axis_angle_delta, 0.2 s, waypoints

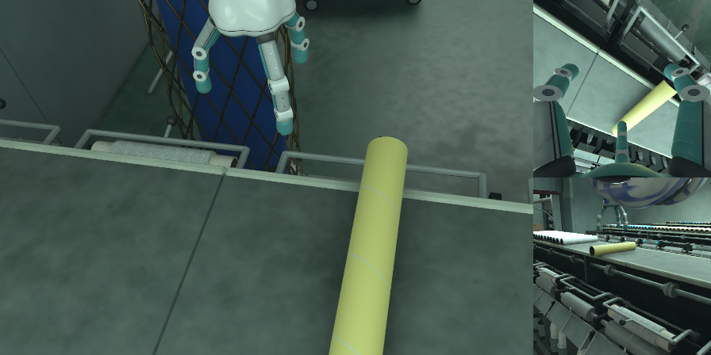R 620 396 1373, 3 -1 -100, -7 100 -1, 130, tips 0 -74 148, 63 36 148, -63 36 148. Camera 1060 564 1767, -59 -25 -77, -25 96 -12

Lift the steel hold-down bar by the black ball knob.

position: -7.3 5.8 -6.1; rotation: -0.10 -0.41 0.91 7.8; gripper: 10.7; thumb: 0.0 1.2 -0.1; index: -0.7 -0.4 -0.1; middle: 0.7 -0.4 -0.1
